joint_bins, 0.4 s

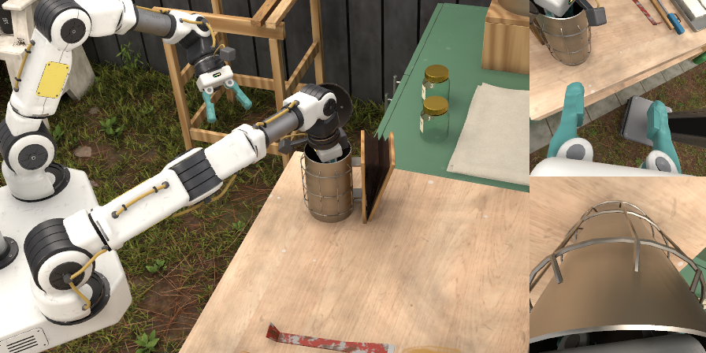R joints -3 77 50 29 128 -78 -151, 648 -33 984, 12 -1 -99, 8 100 0, 39. L joints 6 25 -8 99 -126 -76 -121, 489 131 1103, 7 -75 -65, -99 -11 3, 72. Torso joints 699. Camera 122 -1227 2108, 23 72 -65, 92 -38 -10

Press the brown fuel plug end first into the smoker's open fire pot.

123 137 129 113 129 123 122 128 128 128 128 128 128 128 128 255 128
